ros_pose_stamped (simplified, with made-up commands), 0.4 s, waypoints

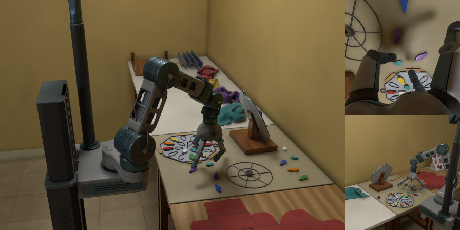R 430 7 66, 0 1 -100, -72 69 1, 50, tips 0 -34 157, 124 0 138, 0 35 158, -124 0 138. Base. Camera 20 -1304 884, 17 89 -42, 98 -19 0
pose: {position: {x: 0.4304, y: 0.0072, z: 0.0664}, orientation: {x: -0.392, y: 0.920, z: 0.004, w: 0.000}}
gripper: {position: 0.0497}
thumb: {thumb_x: 0.0000, thumb_y: -0.0339, thumb_z: 0.1574}
index: {index_x: 0.1240, index_y: 0.0000, index_z: 0.1381}
middle: {middle_x: 0.0000, middle_y: 0.0348, middle_z: 0.1577}
ring: {ring_x: -0.1240, ring_y: 0.0000, ring_z: 0.1382}
base: {forward: 0.0000, left: 0.0000, turn_left: 0.000}

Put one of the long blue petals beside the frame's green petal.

pose: {position: {x: 0.4287, y: -0.1084, z: 0.0599}, orientation: {x: -0.155, y: 0.988, z: 0.000, w: 0.001}}
gripper: {position: 0.0493}
thumb: {thumb_x: 0.0000, thumb_y: -0.0340, thumb_z: 0.1573}
index: {index_x: 0.1243, index_y: 0.0000, index_z: 0.1378}
middle: {middle_x: 0.0000, middle_y: 0.0349, middle_z: 0.1576}
ring: {ring_x: -0.1236, ring_y: 0.0000, ring_z: 0.1379}
base: {forward: -0.0002, left: 0.0000, turn_left: 0.001}
